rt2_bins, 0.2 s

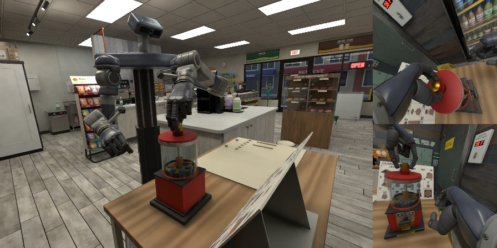R 536 -148 1086, 35 55 -76, 92 -6 38, 8, tips 17 31 106, 18 64 108, 7 43 74, -10 40 66, -21 39 59. L 613 -3 1189, 0 0 -100, -79 62 0, 31, tips 15 -23 125, 24 -69 125, 6 -70 126, -10 -41 60, -22 -40 54. Base. Camera 1130 -170 1314, -91 35 -22, 37 93 -4

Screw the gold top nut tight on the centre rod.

0 128 128 128 128 128 128 234 128 128 128 128 128 128 128 128 128 128 128 128 128 128 128 128 128 127 128 128 202 173 128 128 128 128 128 128 128 128 128 128 128 128 128 128 128 128 128 128
